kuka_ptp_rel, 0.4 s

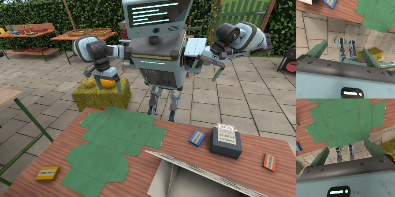R joints 143 27 -90 93 -69 99 -113, 497 -106 271, 0 0 -100, 2 -100 0, 110. L joints 90 108 -19 140 137 -89 49, 253 321 290, 14 -32 -94, 4 -94 33, 110. Torso joints 370. Base. Camera 941 347 657, -70 -37 -62, -41 91 -9

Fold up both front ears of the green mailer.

R: PTP_REL {A1 -3.40, A2 13.28, A3 -2.22, A4 13.54, A5 -3.73, A6 -3.60, A7 -1.67}
R: GRIP(51.6)
L: PTP_REL {A1 -9.17, A2 -16.53, A3 -5.02, A4 -0.81, A5 -10.40, A6 5.01, A7 2.01}
L: GRIP(48.7)
